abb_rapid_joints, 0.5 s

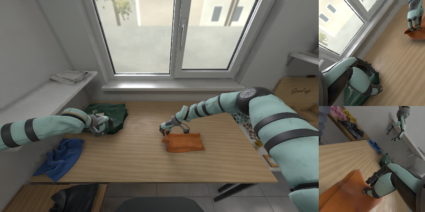R joints 91 32 -123 76 -2 30 69, 472 -27 967, 1 10 -100, -1 100 10, 5, tips 13 22 105, 19 40 105, 2 41 106. L joints 47 83 -56 129 68 -67 77, 417 265 1081, 0 0 -100, -98 20 0, 36, tips 13 -15 104, 17 -64 105, 3 -63 105. Torso joints 392. Base. Head 0 40. Camera 86 2 1533, 75 0 -66, 0 -100 0
T_ROB_R: MoveAbsJ [91.0,31.6,-123.2,76.4,-2.4,29.9,69.4], vmax, fine, tool0;
T_ROB_R: g_MoveTo 5.3;
T_ROB_R: Set_thumb [12.5,22.5,105.3];
T_ROB_R: Set_index [19.1,39.9,104.8];
T_ROB_R: Set_middle [2.2,40.9,106.3];
T_ROB_L: MoveAbsJ [46.8,82.7,-56.3,129.4,68.1,-66.8,76.6], vmax, fine, tool0;
T_ROB_L: g_MoveTo 36.0;
T_ROB_L: Set_thumb [12.9,-15.0,104.0];
T_ROB_L: Set_index [17.5,-63.8,104.8];
T_ROB_L: Set_middle [3.1,-63.5,105.2];
Set_torso [392.1];
Set_base [0.0,0.0,0.0];
Set_head [0.1,40.1];

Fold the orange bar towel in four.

T_ROB_R: MoveAbsJ [91.5,34.0,-123.2,77.5,-2.9,32.0,68.4], vmax, fine, tool0;
T_ROB_R: g_MoveTo 0.0;
T_ROB_R: Set_thumb [14.7,46.5,98.0];
T_ROB_R: Set_index [15.6,27.3,99.0];
T_ROB_R: Set_middle [4.1,32.4,101.7];
T_ROB_L: MoveAbsJ [46.8,82.7,-56.3,129.4,68.1,-66.9,76.7], vmax, fine, tool0;
T_ROB_L: g_MoveTo 36.2;
T_ROB_L: Set_thumb [13.0,-14.9,104.0];
T_ROB_L: Set_middle [3.0,-63.6,105.2];
Set_base [-0.1,-0.1,0.0];
